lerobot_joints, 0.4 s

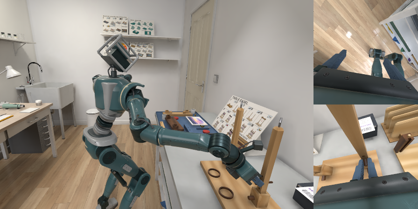R joints 112 124 -93 57 -81 56 -38, 129 -871 124, 60 -44 -67, -59 -81 1, 13. L joints 98 82 -88 128 97 -97 46, 329 332 134, 0 0 -100, 0 -100 0, 110. Torso joints 319. Base. Camera -434 -979 514, 63 73 -28, 76 -65 3
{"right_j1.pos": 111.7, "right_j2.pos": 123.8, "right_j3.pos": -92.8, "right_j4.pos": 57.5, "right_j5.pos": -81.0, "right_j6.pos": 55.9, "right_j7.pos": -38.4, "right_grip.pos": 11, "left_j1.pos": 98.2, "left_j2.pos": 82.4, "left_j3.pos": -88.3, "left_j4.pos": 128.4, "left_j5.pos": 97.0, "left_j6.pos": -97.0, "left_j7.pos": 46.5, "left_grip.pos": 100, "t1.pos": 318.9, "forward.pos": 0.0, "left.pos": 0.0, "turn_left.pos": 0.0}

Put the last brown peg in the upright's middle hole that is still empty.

{"right_j1.pos": 110.8, "right_j2.pos": 124.6, "right_j3.pos": -91.8, "right_j4.pos": 58.6, "right_j5.pos": -81.0, "right_j6.pos": 56.2, "right_j7.pos": -38.0, "right_grip.pos": 27, "left_j1.pos": 98.2, "left_j2.pos": 82.4, "left_j3.pos": -88.3, "left_j4.pos": 128.4, "left_j5.pos": 97.0, "left_j6.pos": -97.1, "left_j7.pos": 46.5, "left_grip.pos": 100, "t1.pos": 318.9, "forward.pos": 0.1, "left.pos": 0.0, "turn_left.pos": 0.0}
